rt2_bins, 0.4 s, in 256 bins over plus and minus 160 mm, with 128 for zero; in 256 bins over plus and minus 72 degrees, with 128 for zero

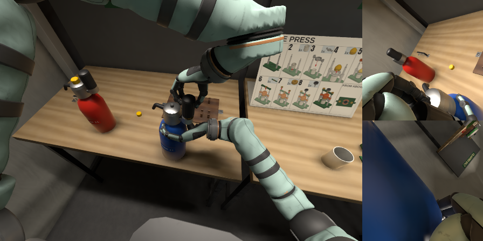R 431 121 174, 49 87 1, -87 49 0, 57, tips 12 3 105, 15 79 105, 2 66 106. L 426 63 280, -9 4 -100, -28 -96 -2, 26, tips 13 -20 104, 18 -58 105, 3 -59 105. Base. Head 12 43. Camera 149 16 557, 60 15 -78, 21 -98 -3

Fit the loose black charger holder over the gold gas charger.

0 128 128 128 128 128 128 122 128 128 128 128 128 128 128 128 128 126 127 128 122 127 44 221 128 128 128 128 128 128 128 128 128 128 128 128 128 128
